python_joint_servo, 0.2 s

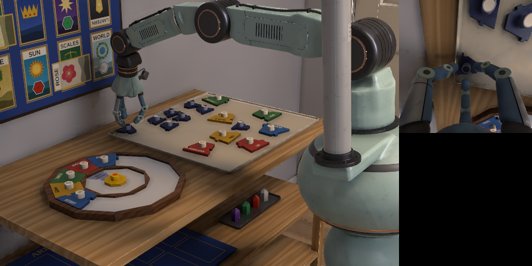R joints 0 77 31 -3 60 -156, 729 -8 47, 13 -5 -99, -92 37 -13, 34, tips 0 -24 146, 22 13 147, -22 13 146. Torso joints 310. Base. Camera -551 1220 707, 58 -72 -37, -78 -63 -1
arm.servo_j([-0.007, 1.336, 0.544, -0.060, 1.048, -2.726])
arm.gripper.move(0.034)
arm.move_thumb(0.000, -0.024, 0.146)
arm.move_index(0.022, 0.013, 0.147)
arm.move_middle(-0.022, 0.013, 0.146)
torso.move(0.310)
base.move(0.000, 0.000, 0.000)

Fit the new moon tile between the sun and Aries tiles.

arm.servo_j([-0.008, 1.332, 0.553, -0.061, 1.041, -2.724])
arm.move_thumb(0.000, -0.025, 0.146)
arm.move_index(0.021, 0.013, 0.147)
